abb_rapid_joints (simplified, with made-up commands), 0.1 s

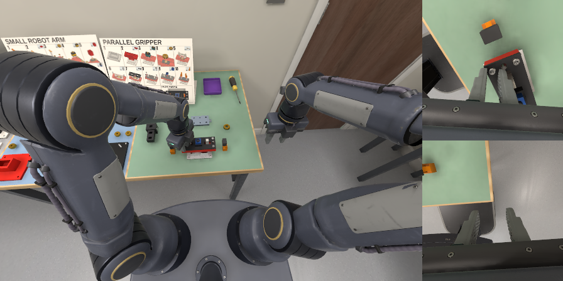R joints 13 1 16 119 -23 63 14, 338 -249 172, 0 0 -100, 0 -100 0, 40. L joints -50 36 -33 114 0 43 83, 386 78 79, 0 0 -100, 88 -47 0, 16. Torso joints 431. Base. Head -4 58. Camera 41 -6 670, 53 -4 -85, -7 -100 0
T_ROB_R: MoveAbsJ [13.0,1.4,16.4,119.2,-23.0,62.7,14.4], v10, fine, tool0;
T_ROB_R: g_MoveTo 39.9;
T_ROB_L: MoveAbsJ [-50.0,35.6,-33.1,113.6,-0.2,42.8,83.2], v10, fine, tool0;
T_ROB_L: g_MoveTo 16.1;
Set_torso [430.8];
Set_base [0.0,0.0,0.0];
Set_head [-4.1,58.1];

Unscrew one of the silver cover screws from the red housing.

T_ROB_L: MoveAbsJ [-46.4,34.2,-28.3,114.1,-4.7,42.7,69.2], v200, fine, tool0;
